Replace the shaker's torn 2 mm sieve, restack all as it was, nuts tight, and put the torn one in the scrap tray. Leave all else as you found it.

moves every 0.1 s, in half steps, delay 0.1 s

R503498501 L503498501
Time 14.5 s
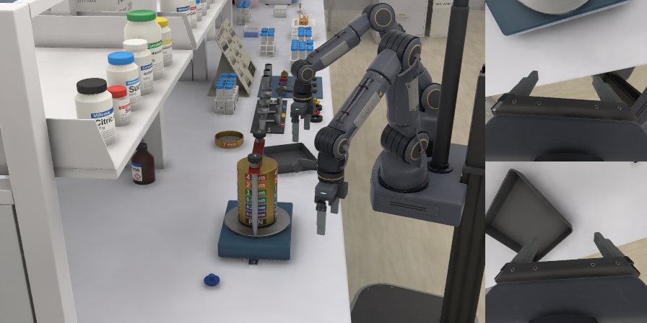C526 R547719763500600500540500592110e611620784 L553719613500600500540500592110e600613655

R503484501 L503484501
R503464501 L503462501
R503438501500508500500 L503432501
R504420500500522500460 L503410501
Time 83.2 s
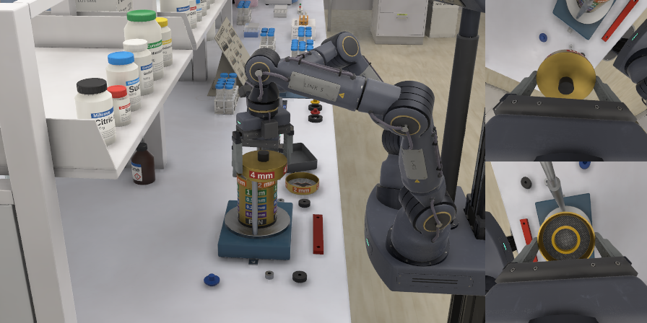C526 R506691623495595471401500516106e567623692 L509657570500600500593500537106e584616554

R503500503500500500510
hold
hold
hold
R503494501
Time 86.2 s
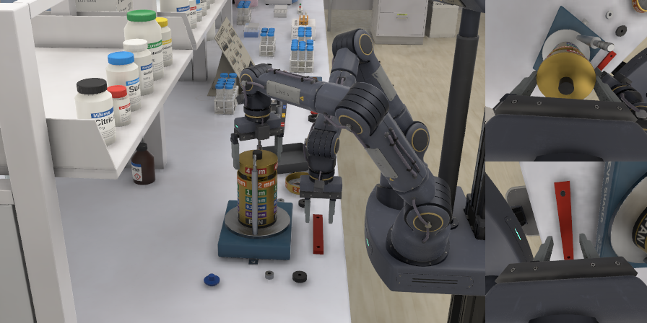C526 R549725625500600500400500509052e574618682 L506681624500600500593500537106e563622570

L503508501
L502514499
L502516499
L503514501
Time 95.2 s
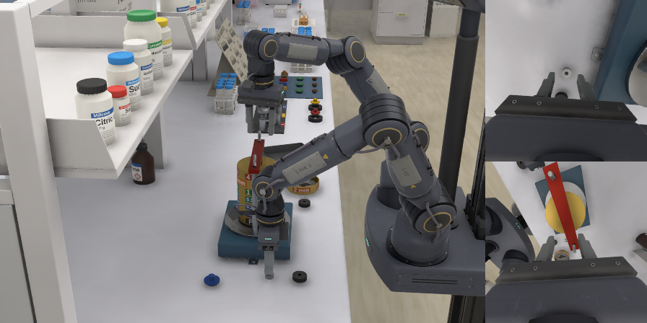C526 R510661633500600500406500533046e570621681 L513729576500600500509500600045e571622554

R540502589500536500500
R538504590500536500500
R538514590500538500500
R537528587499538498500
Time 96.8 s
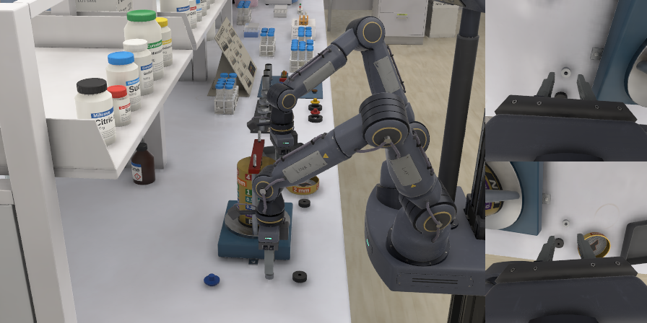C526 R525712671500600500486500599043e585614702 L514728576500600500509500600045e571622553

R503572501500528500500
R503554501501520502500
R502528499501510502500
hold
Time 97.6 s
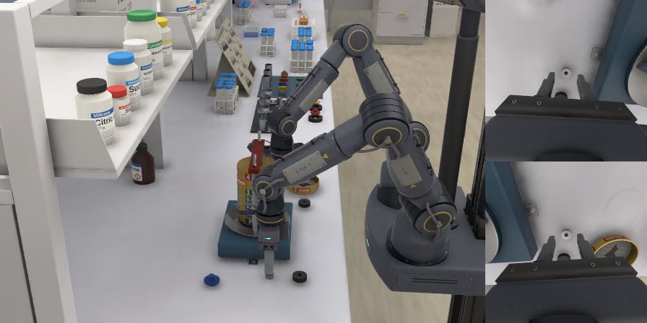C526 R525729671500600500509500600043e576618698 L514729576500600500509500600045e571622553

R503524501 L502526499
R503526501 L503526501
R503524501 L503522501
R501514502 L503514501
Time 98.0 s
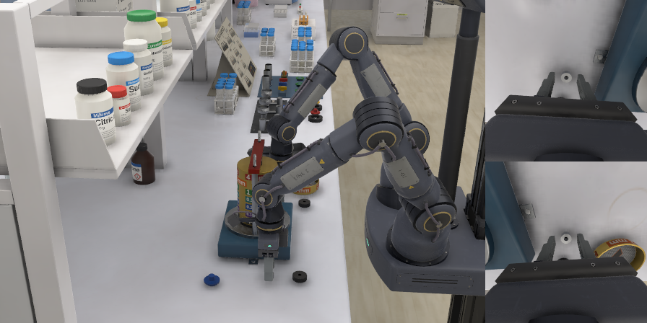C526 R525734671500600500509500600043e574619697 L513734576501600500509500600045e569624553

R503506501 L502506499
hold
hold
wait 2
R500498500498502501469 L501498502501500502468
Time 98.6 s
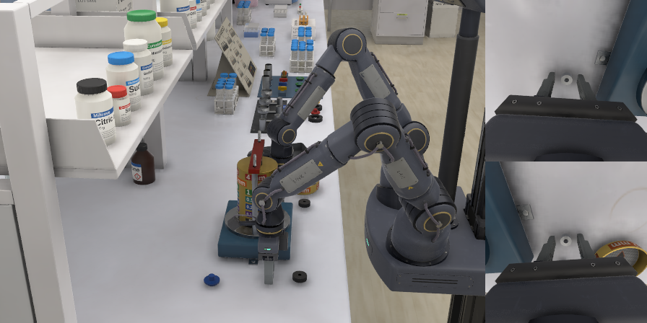C526 R525736671500600500509500600043e572620697 L513736576500600500509500600045e567625553

hold
R503500501500500500500 L503498501
R503500501
hold
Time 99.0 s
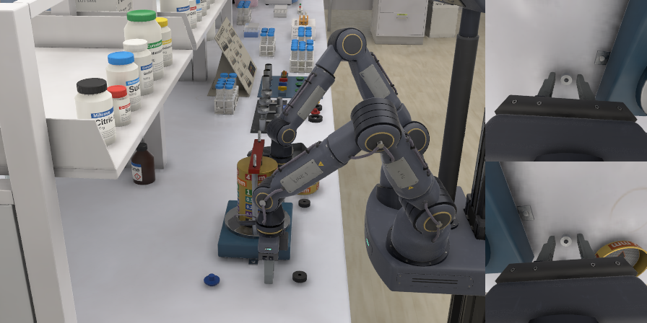C526 R525736671500600500509500600041e572620697 L513736576500600500509500600035e567625553

hold
hold
hold
R503494501 L503496501
R503478501e512496513 L503478501
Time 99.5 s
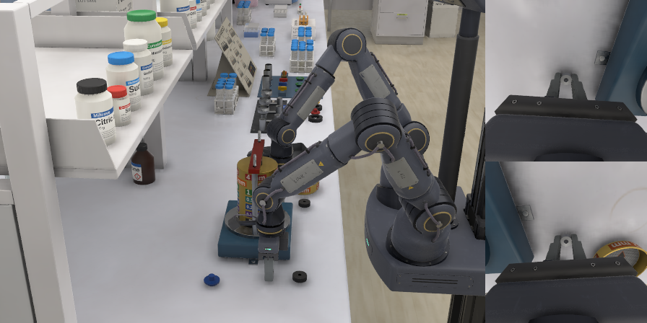C526 R525736671500600500509500600021e572620697 L513736576500600500509500600021e568625553

R502454499e524488516 L503454501
R503428501 L503428501
R503410501 L503412501
R503400501 L501400502
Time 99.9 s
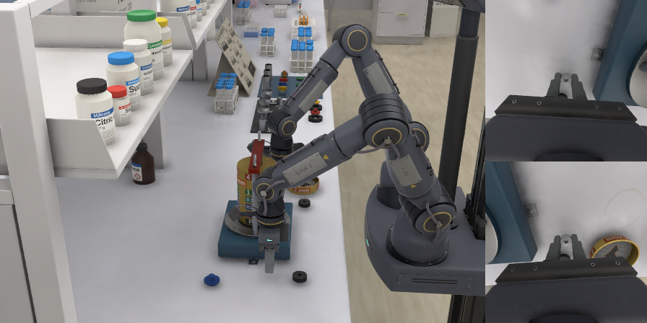C526 R525727671500600500509500600021e578617699 L513727576500600500509500600021e573621554

R501390502 L501392502
R503394501 L503394501
R503394501 L503394501
R503394501 L503396501
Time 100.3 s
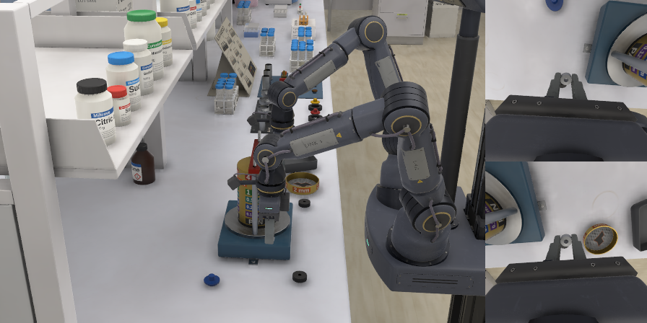C526 R525705671500600500509500600021e588613703 L513706576499600500509500600021e583616555

R500390500 L501392502
R500390500 L503392501
R499392496 L501392504
R491396484 L497394514
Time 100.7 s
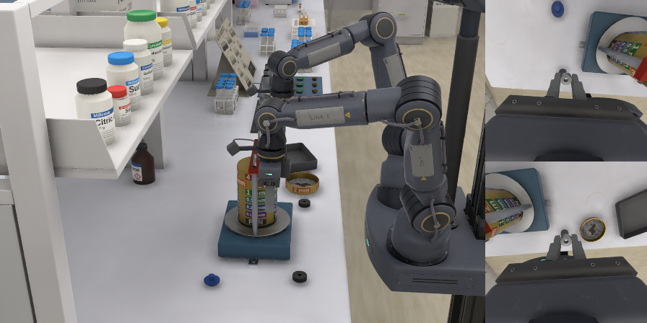C526 R525683671500600500509500600021e595611704 L513684576499600500509500600021e589614556

R482406466 L493404531
R466430442 L484428556
R454454424 L477450578
R449480415 L473476593e434514524
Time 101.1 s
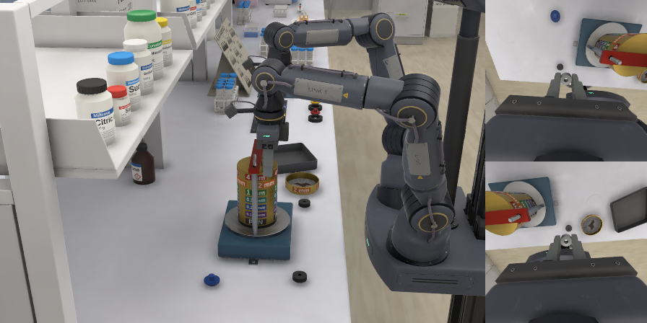C526 R520663662500600500509500600021e587612696 L511663584500600500509500600021e583614560

R449492415 L474490597
R458500426 L479500582
R470502445 L486500562
R484500472 L494498533
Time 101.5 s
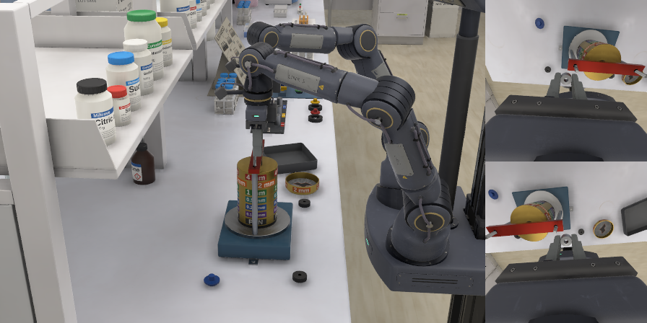C526 R510661646501600500509500600021e575618684 L505661602500600500509500600021e573617566

L501498513500500500500
hold
hold
R503508501 L500506500
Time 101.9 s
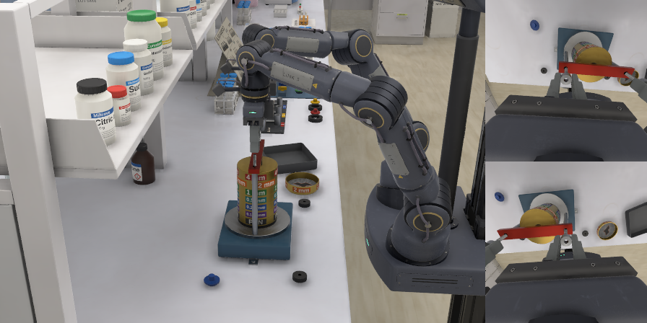C526 R508661644500600500509500600021e574618683 L505661605500600500509500600021e572617566

R502516499 L500514500
R502520499 L500518500
R503520501 L503518501
R503524501503500497500 L503524501505500496500
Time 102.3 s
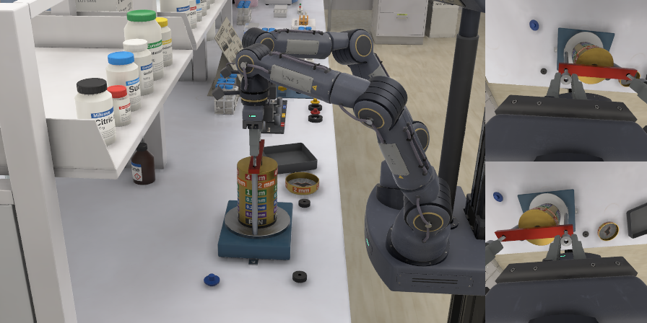C526 R508664643500600500509500600021e574618683 L504664605500600500509500600021e572617566

R503530501507500491500 L502530499508500493500
R502532499 L499532498506500493500
R502528499 L502528499
R503516501496500506500 L502518499496500506500
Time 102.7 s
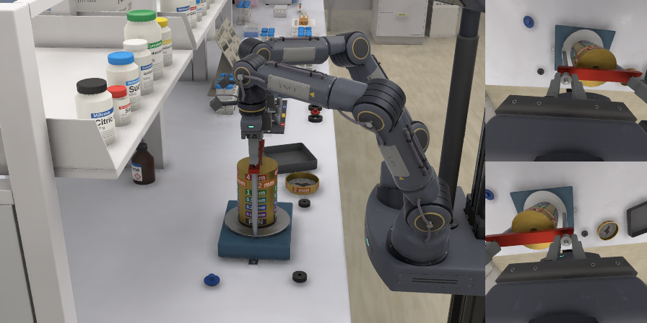C526 R508670643505600503509496600021e572620682 L504670605504600504509496599021e571618565

R503508501493500509500 L501508502491500510500
hold
R503500501
L502500499
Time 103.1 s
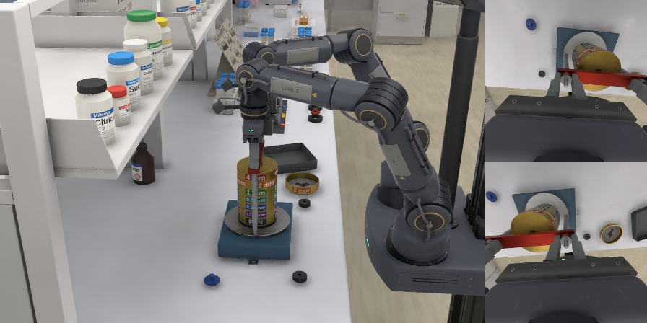C526 R508672643500600500509500600021e575618684 L504672605500600500509500600021e572617565

hold
R503500501498500501519 L502500499499500503519
hold
L503500501500500500500
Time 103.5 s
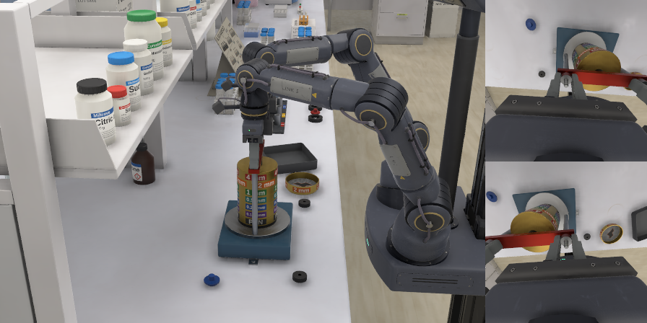C526 R508672643500600500509500600021e575618685 L504672605500600500509500600021e572617565

hold
hold
L503498501
R503494501 L503494501
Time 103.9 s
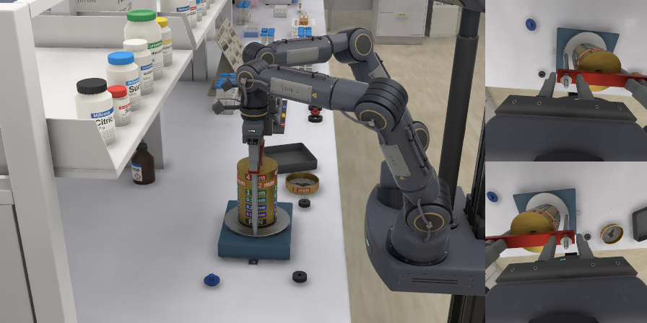C526 R508673643500600499509501600040e575618685 L504673605500600500509500600040e572617565

R503476501 L503476501
R503456501 L503456501
R503460501 L503458501
R506472504501500502516 L506472498500498500516
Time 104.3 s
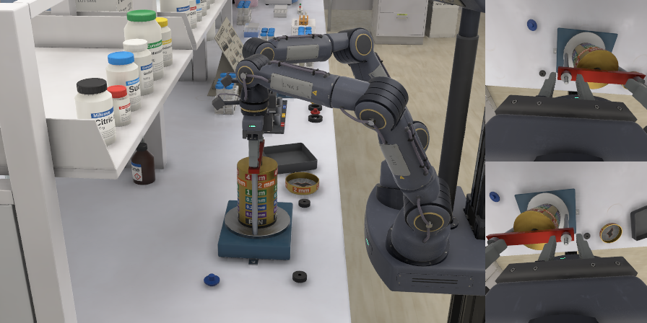C526 R508668643500600499509501600040e575618684 L504668605500600500509500600040e572617565

R526476516500498500500 L522476480
R551470531500496500500 L541470458500496500500
R575476548500494500500 L558476436498494501500
R587490556500494500500 L567490426498494501500
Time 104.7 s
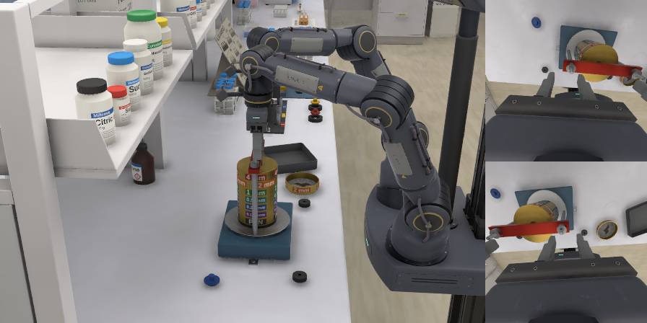C526 R513663646500600499508501600048e579615687 L508662600500600500508500600053e577615564

R588504559500494500500 L571504420500494500500
R585514556502494499500 L568514423500494500500
R579536552502494499500 L563534427499494498500
R570558545500494500500 L555554437499494498500
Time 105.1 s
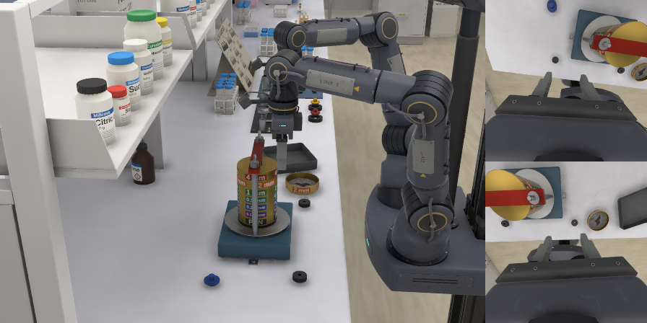C526 R530663658500600500503500600056e596609700 L522663584499600500503500600056e596611558

R550578534499494498500 L542576453500494500500
R535592523499494498500 L532592466500494500500
R520598512500494500500 L518598480500494500500
R511602506500494500500 L509602490500494500500
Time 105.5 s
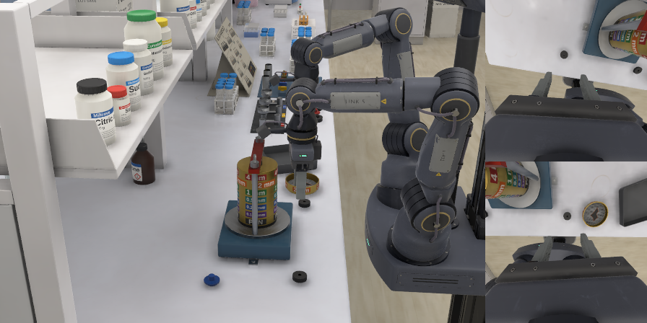C526 R541678665500600500499500600056e606609708 L531677574500600500499500600056e607610558

R505604502500494500500 L505604496500494500500
R503602501500494500500 L502602499500494500500
R503602501500494500500 L503602501500494500500
R503600501500494500500 L503602501498494501500
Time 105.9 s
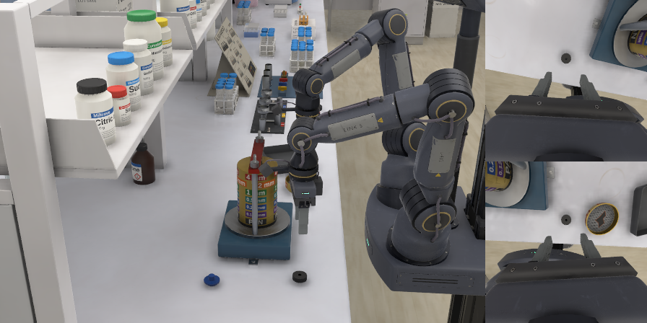C526 R542700666500600500495500600056e601609706 L532700573500600500495500600056e602611557

R502598499 L503600501498494501500
R503592501501496502500 L503592501501494502500
R503572501499496503500 L503572501
R504548499498496501500 L503548501501498502500
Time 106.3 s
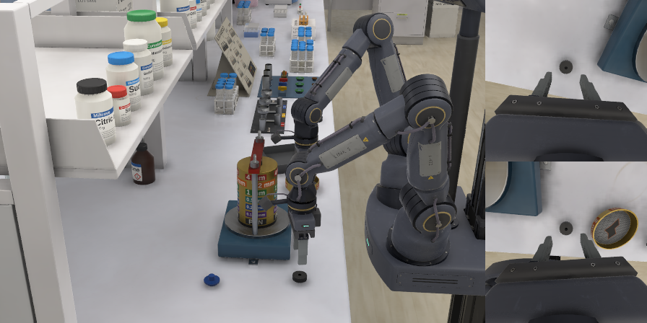C526 R542721666501600500491500600056e590612702 L532721573500600500490500600056e591613555

R503526501 L503526501
hold
hold
hold
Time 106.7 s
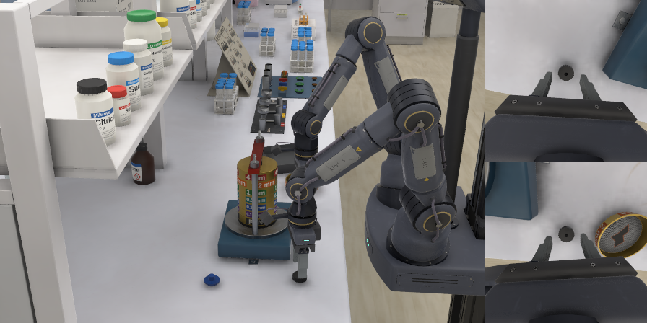C526 R542728666500600500489501599056e586613700 L532728573500600500489500599056e586615555

hold
hold
R500500500 L500498500
hold
R502500499
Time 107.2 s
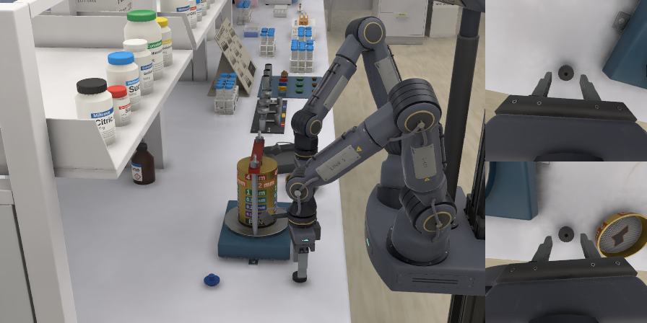C526 R542728666500600499489501599056e586613700 L532727573499600500489500599056e586615555

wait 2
R503508501501500502500 L503508501
R503516503 L505518502
R503528501 L504530500499500498500e475514491
R503532501 L503534501
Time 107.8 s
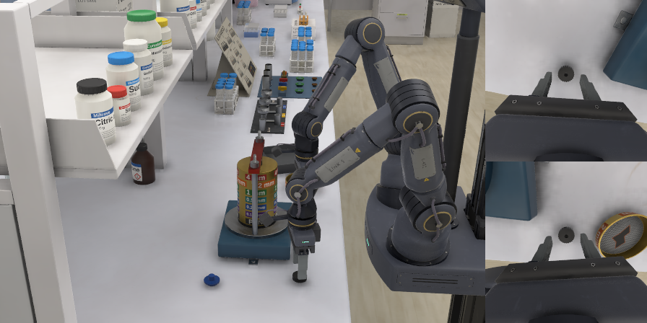C526 R543729666500600500489500599056e585614699 L532729573499600500489500599056e585615555

R502530499 L500530500
R503520501 L503518501
R503510501 L503508501
L503502501
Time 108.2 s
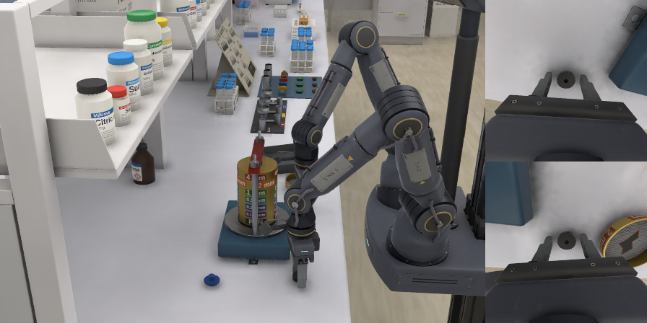C526 R543735666500600500489500599056e580615697 L532735573500600500489500599056e580618553

hold
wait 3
L504498500
hold
hold
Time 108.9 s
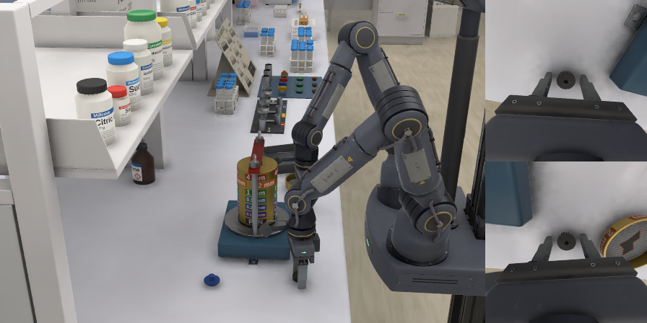C526 R543736666500600500489500599056e580616697 L532736573500600500489500599056e580618553

hold
R503500501500500500463 L501500502500500500463
hold
hold
hold
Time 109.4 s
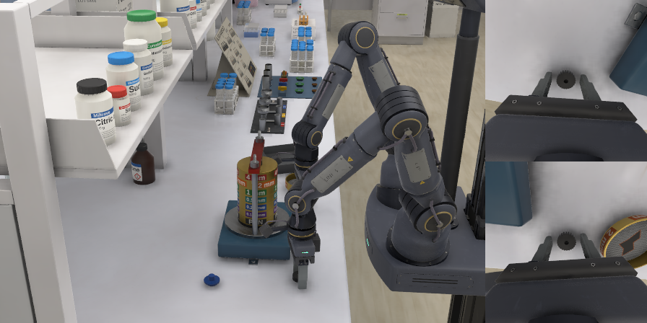C526 R543736666500600500489500599056e580616697 L532736573500600500489500599056e580618553

hold
hold
hold
hold
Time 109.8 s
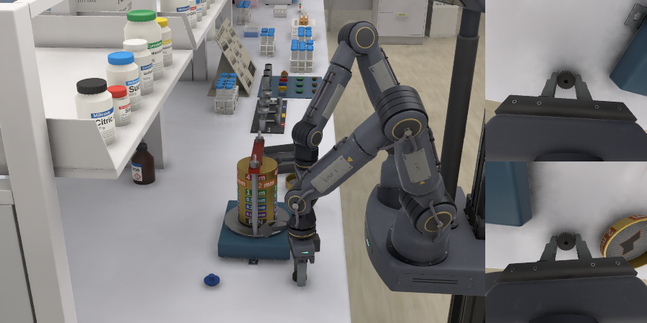C526 R543736666500600500489500599035e580616697 L532736573500600500489500599034e580618553

R503486501 L503486501
R503464501 L503464501
R503436501500494500500 L503434501501494502500
R503412501500486500500 L503410501500486500500
R501396502500478500500 L503394501500478500500
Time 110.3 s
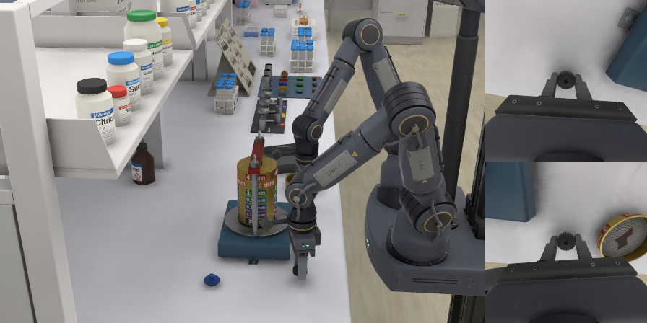C526 R543729666500600500488500599035e585614700 L532729573500600500488500599034e585616554

R500388500500472500500 L501388502500472500500
R502386499500468500500 L500386500500468500500
R503386501502468499500 L500386500500468500500
R500384500501468497500 L501384502500468500500
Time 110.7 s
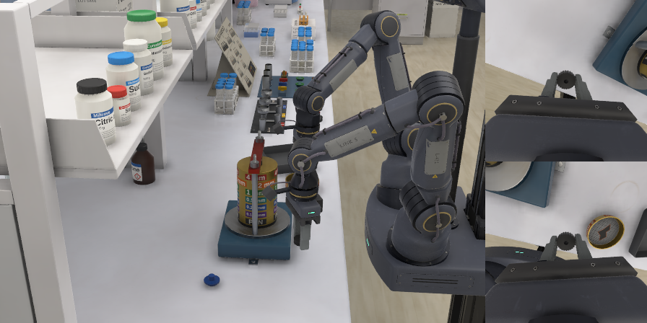C526 R543707666499600500470500595035e599610706 L532707573500600500470500595034e600611557

R500386500499468498500 L501384504499468498500
R494388496500468500500 L495386509499468498500
R485390489500468500500 L486392519500468500500
R467398477502468499500 L472400533500466500500
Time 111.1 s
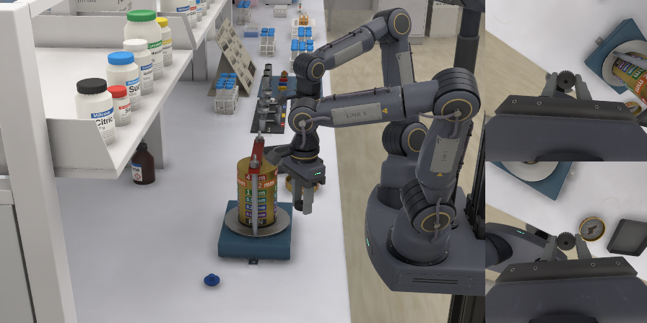C526 R542680666499600500447500585035e606609709 L531680574500600500446500584034e607610558

R449412464502468499500 L457412549500466500500
R430432455500468500500 L444432565499468498500
R416452445500466500500 L434454578500468500500
R410474441500468500500 L429474587500468500500
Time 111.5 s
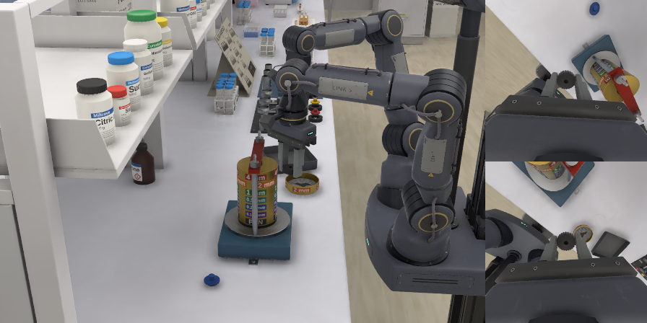C526 R533665659500600500431500572035e597610704 L524664583500600500430500572034e598611558

R406490438500468500500 L427490587500468500500
R418498445501472502500 L437498579500472500500
R434502453501476502500 L451500565501478502500
R458502470499486503500 L470498542501484502500
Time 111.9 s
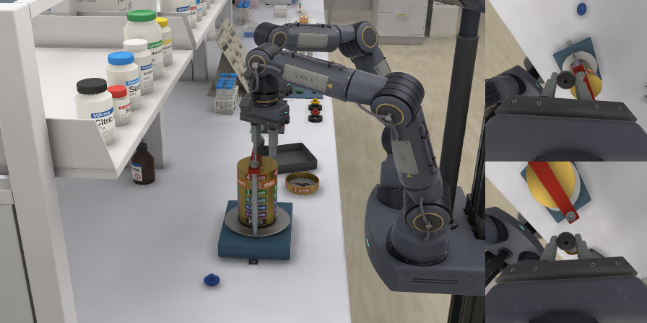C526 R514661647501600500416500555035e578616691 L509661599501600500416501555034e578615564

R482502488498494501500 L488498520
R497498497
hold
L502500499
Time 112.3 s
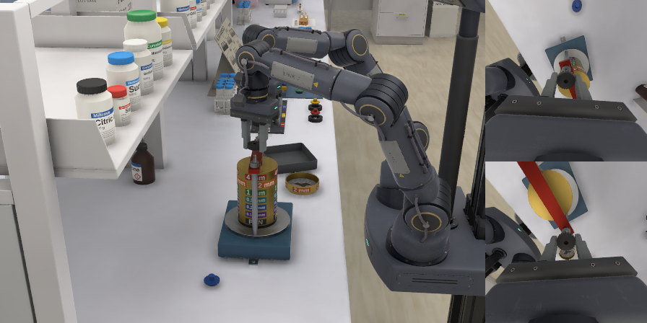C526 R508661643500600500413500549035e572620686 L505661605500600500413500549034e573616568

L500500500
R501502502
R501508504 L503506501
R501516504 L503514501
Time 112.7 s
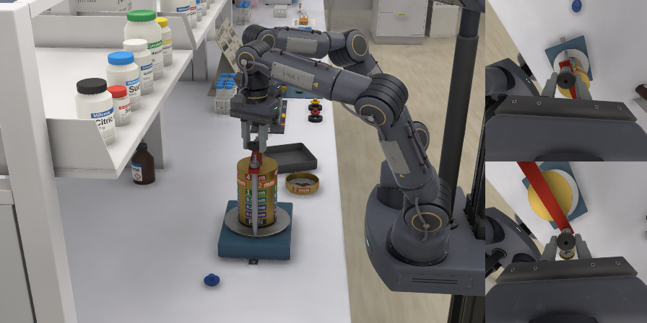C526 R508661643500600500413500549035e572620686 L505661605500600500413500549034e572616568

R503518503 L501518502
R503518501 L501518502
R503516501501500502500 L503516501
R503516501 L503516501
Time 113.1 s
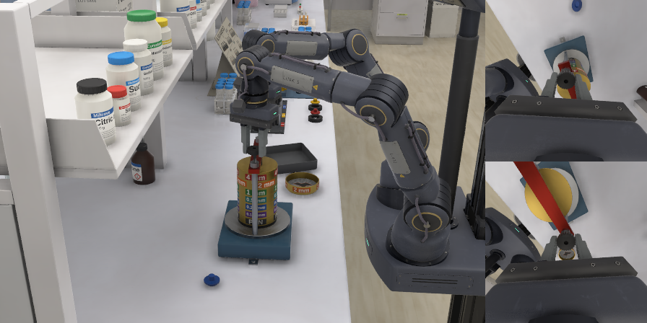C526 R508665643500600499413500549035e572620687 L505665605501600500413501549034e573616568

R503514501 L503514501
R503510501 L503510501
R503504501 L503504501
hold
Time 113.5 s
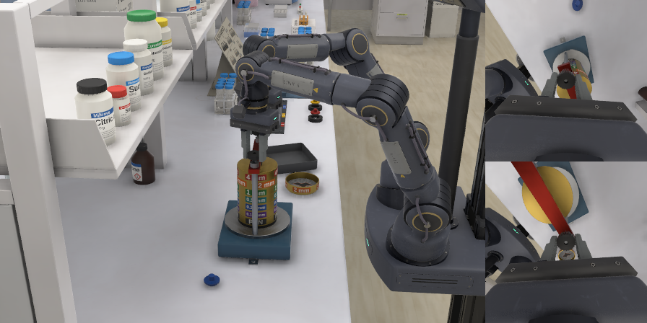C526 R508668643500600500413500549035e572619688 L505668605500600500413500549034e573616567

L501498502
hold
R501500502500506500500 L501498502499508503500
R501500502500544500500 L501498502499546503500e492506490
